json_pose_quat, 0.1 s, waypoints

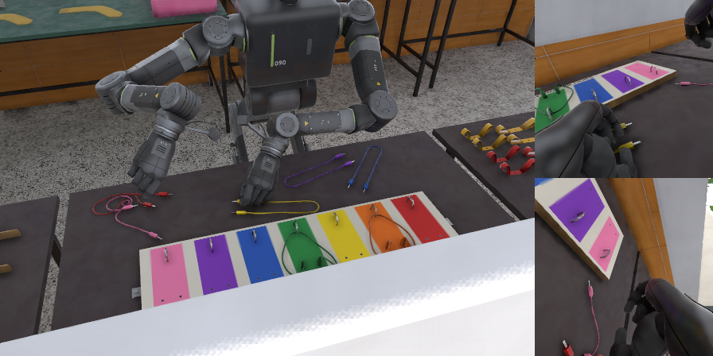R 477 -485 103, -13 -53 -84, 97 -25 0, 13, tips 17 27 106, 18 67 107, 6 44 74, -10 40 66, -21 39 59. L 481 -260 10, 2 -51 -86, -95 25 -17, 9, tips 17 -30 106, 18 -64 107, 6 -43 73, -10 -40 65, -21 -39 59. Base. Camera 1251 -389 748, -74 19 -65, 26 96 -1
{"right": {"position": [0.477, -0.485, 0.103], "rotation": [0.175, 0.759, 0.586, -0.223], "gripper": 0.013, "thumb": [0.017, 0.027, 0.106], "index": [0.018, 0.067, 0.107], "middle": [0.006, 0.044, 0.074], "ring": [-0.010, 0.040, 0.066], "little": [-0.021, 0.039, 0.059]}, "left": {"position": [0.481, -0.260, 0.010], "rotation": [0.151, 0.570, -0.777, 0.220], "gripper": 0.009, "thumb": [0.017, -0.030, 0.106], "index": [0.018, -0.064, 0.107], "middle": [0.006, -0.043, 0.073], "ring": [-0.010, -0.040, 0.065], "little": [-0.021, -0.039, 0.059]}, "base": [0.000, 0.000, 0.000]}

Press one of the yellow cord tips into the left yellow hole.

{"right": {"rotation": [0.175, 0.757, 0.588, -0.224]}, "left": {"position": [0.481, -0.260, 0.001], "rotation": [0.150, 0.570, -0.778, 0.219], "gripper": 0.007, "middle": [0.006, -0.044, 0.074], "ring": [-0.010, -0.040, 0.066], "little": [-0.022, -0.039, 0.059]}}
